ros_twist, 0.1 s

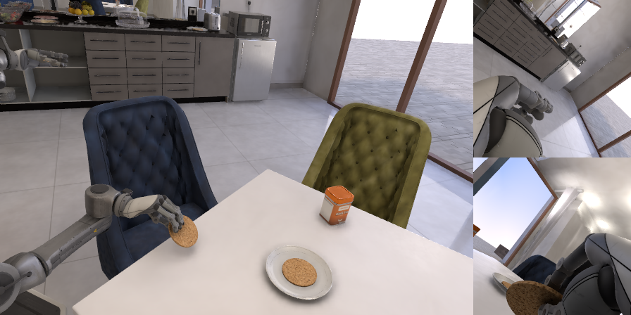R 318 -580 827, 13 -76 -63, 11 -62 77, 2, tips 17 42 133, 24 61 134, 6 60 134, -11 59 131. L 579 60 1143, 64 -75 -16, -74 -66 10, 104, tips 9 10 133, 25 -112 135, 6 -113 135, -11 -113 131. Camera -301 -941 1454, 83 27 -48, 36 -93 10

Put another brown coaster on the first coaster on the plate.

right_twist: {linear: {x: 0.035, y: -0.208, z: 0.040}, angular: {x: 0.00, y: 0.00, z: 0.00}}
right_gripper: {position: 0.000}
right_thumb: {thumb_x: 0.000, thumb_y: 0.000, thumb_z: 0.000}
right_index: {index_x: 0.000, index_y: 0.000, index_z: 0.000}
right_middle: {middle_x: 0.000, middle_y: 0.000, middle_z: 0.000}
right_ring: {ring_x: 0.000, ring_y: 0.000, ring_z: 0.000}
left_twist: {linear: {x: 0.000, y: 0.000, z: 0.000}, angular: {x: 0.00, y: 0.00, z: 0.00}}
left_gripper: {position: 0.104}
left_thumb: {thumb_x: 0.000, thumb_y: 0.000, thumb_z: 0.000}
left_index: {index_x: 0.000, index_y: 0.000, index_z: 0.000}
left_middle: {middle_x: 0.000, middle_y: 0.000, middle_z: 0.000}
left_ring: {ring_x: 0.000, ring_y: 0.000, ring_z: 0.000}
